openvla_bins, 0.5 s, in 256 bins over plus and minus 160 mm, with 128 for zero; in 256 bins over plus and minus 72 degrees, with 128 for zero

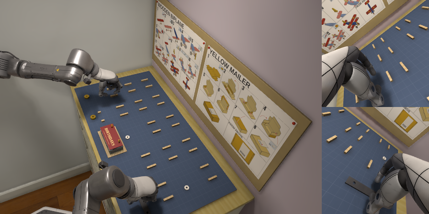R -63 312 852, -7 71 70, 91 -24 33, 16, tips 16 27 122, 18 71 123, 7 47 80, -11 44 72. L -233 -58 1145, -7 71 70, -89 27 -36, 15, tips 16 -29 122, 18 -72 124, 7 -47 80, -11 -44 71. Base. Camera 868, 7 -71 -70

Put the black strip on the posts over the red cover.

127 131 131 128 128 128 38 128 128 128 127 130 128 128 128 128 128 128 128 128 128 128 128 128 128 36 128 128 128 128 128 128 128 128 128 128 128 128 128 128 128
